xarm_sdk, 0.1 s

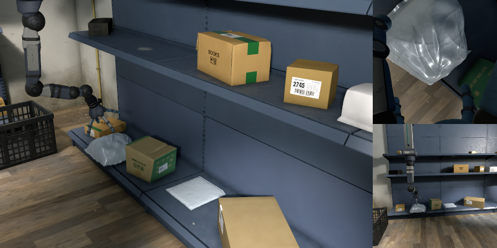R 317 -28 321, 39 2 -92, 8 -100 1, 150, tips 0 -86 147, 114 0 129, 0 87 146, -114 0 129. Base. Camera -559 -2058 1217, 54 75 -38, 81 -58 1
arm.set_servo_cartesian([317.3, -27.5, 321.4, 179.5, -23.3, 4.8])
arm.set_gripper_position(850)
arm.move_thumb(0.0, -85.9, 146.7)
arm.move_index(114.3, -0.1, 129.2)
arm.move_middle(-0.1, 86.8, 145.9)
arm.move_ring(-114.4, 0.2, 128.7)
base.move(0.0, 0.0, 0.0)

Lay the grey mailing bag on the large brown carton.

arm.set_servo_cartesian([316.7, -27.6, 319.9, 178.6, -23.5, 6.9])
arm.move_index(114.1, -0.1, 129.3)
arm.move_middle(-0.1, 85.9, 146.3)
arm.move_ring(-114.3, -0.5, 128.8)
base.move(-0.2, -0.1, 0.0)
